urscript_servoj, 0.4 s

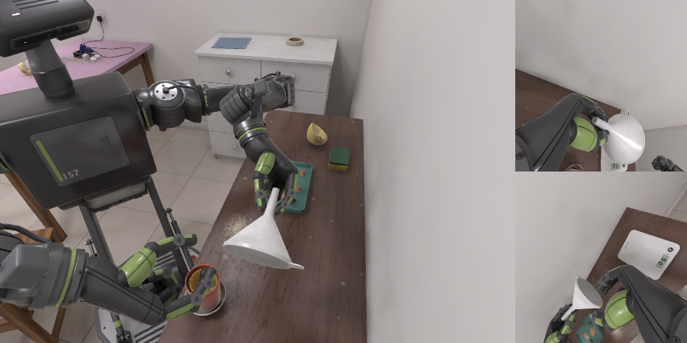R joints 97 20 -78 76 -67 55 -81, 534 115 312, -31 92 -22, 70 7 -71, 35, tips 15 22 124, 23 72 125, 6 72 125, -10 40 66, -21 39 59. L joints 63 81 -43 135 58 -68 149, 476 267 277, 67 -66 -35, -53 -75 40, 6, tips 15 -36 124, 23 -61 126, 6 -53 125, -10 -43 56, -22 -41 51. Torso joints 340. Camera 777 79 660, -67 37 -65, 50 86 -2
servoj([1.6944, 0.3425, -1.3620, 1.3296, -1.1774, 0.9679, -1.4083]) # right
rq_move(162) # right
set_thumb([0.015, 0.022, 0.124]) # right
set_index([0.023, 0.072, 0.125]) # right
set_middle([0.006, 0.072, 0.125]) # right
set_ring([-0.010, 0.040, 0.066]) # right
set_little([-0.021, 0.039, 0.059]) # right
servoj([1.1068, 1.4050, -0.7432, 2.3579, 1.0061, -1.1931, 2.5943]) # left
rq_move(238) # left
set_thumb([0.015, -0.036, 0.124]) # left
set_index([0.023, -0.061, 0.126]) # left
set_middle([0.006, -0.053, 0.125]) # left
set_ring([-0.010, -0.043, 0.056]) # left
set_little([-0.022, -0.041, 0.051]) # left
set_torso([0.340])

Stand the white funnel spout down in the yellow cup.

servoj([1.6961, 0.3424, -1.3620, 1.3308, -1.1777, 0.9681, -1.4061]) # right
rq_move(161) # right
set_ring([-0.010, 0.040, 0.065]) # right
servoj([1.1288, 1.3412, -0.7298, 2.3739, 0.9673, -1.2930, 2.7380]) # left
rq_move(255) # left
set_thumb([0.018, -0.050, 0.119]) # left
set_index([0.021, -0.047, 0.120]) # left
set_middle([0.006, -0.052, 0.124]) # left
set_little([-0.021, -0.041, 0.052]) # left
